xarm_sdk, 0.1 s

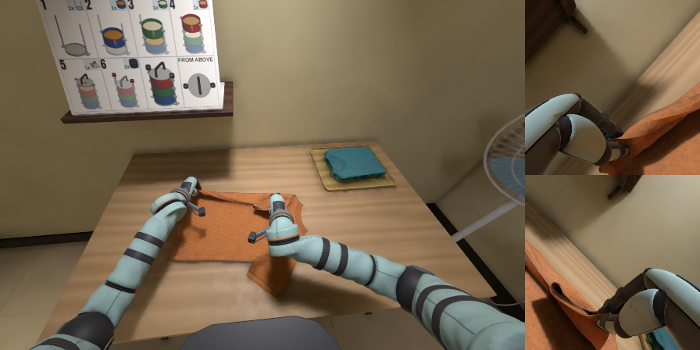R 485 -83 853, 45 -5 -89, 89 -10 45, 0, tips 14 33 105, 18 41 105, 4 40 106. L 605 188 821, 43 -5 -90, -90 9 -44, 0, tips 13 -30 105, 19 -41 105, 4 -42 106. Base. Head -5 42. Camera 123 -7 1404, 68 -7 -73, -9 -100 1
right.set_servo_cartesian([485.3, -83.0, 852.5, 153.1, 0.1, 83.8])
right.set_gripper_position(0)
right.move_thumb(13.5, 32.6, 104.8)
right.move_index(18.3, 40.8, 105.0)
right.move_middle(3.9, 39.6, 106.2)
left.set_servo_cartesian([604.7, 188.1, 820.9, -154.1, -0.4, -96.1])
left.set_gripper_position(0)
left.move_thumb(12.5, -29.8, 105.0)
left.move_index(18.7, -41.0, 105.2)
left.move_middle(3.7, -41.9, 105.8)
base.move(0.0, 0.0, 0.0)
head.move(-5.1, 42.0)

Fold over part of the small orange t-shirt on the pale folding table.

right.set_servo_cartesian([478.2, -82.1, 844.0, 153.2, 0.1, 83.8])
right.move_thumb(13.8, 45.1, 100.3)
right.move_index(17.3, 34.6, 102.5)
right.move_middle(4.1, 34.2, 103.5)
left.set_servo_cartesian([600.1, 188.8, 819.5, -151.7, -0.3, -96.1])
left.move_thumb(13.4, -44.3, 100.1)
left.move_index(16.9, -32.2, 101.5)
left.move_middle(4.0, -37.2, 103.6)
base.move(0.2, 0.0, 0.0)
